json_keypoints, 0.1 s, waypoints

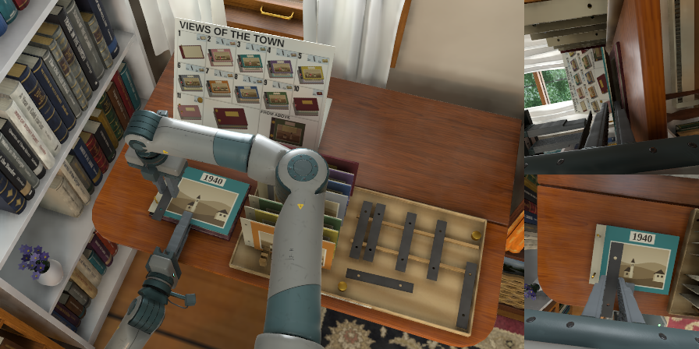R 676 -146 103, 0 0 -100, -62 -78 0, 23. L 621 -167 29, 80 -59 -6, -4 4 -100, 12. Base. Camera -27 -204 1305, 48 -12 -87, -32 -94 -4
{"right": {"points": [675.6, -145.5, 223.4, 689.2, -128.8, 103.4, 662.6, -162.6, 103.4]}, "left": {"points": [525.0, -96.0, 35.8, 620.8, -166.4, 13.0, 622.0, -167.8, 45.0]}, "base": [0.0, 0.0, 0.000]}

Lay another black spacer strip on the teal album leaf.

{"right": {"points": [675.7, -145.8, 223.1, 682.3, -138.1, 103.1, 669.7, -154.0, 103.1]}, "left": {"points": [514.5, -96.3, 35.7, 610.1, -167.0, 13.2, 611.3, -168.3, 45.0]}, "base": [-0.1, -0.2, -0.001]}
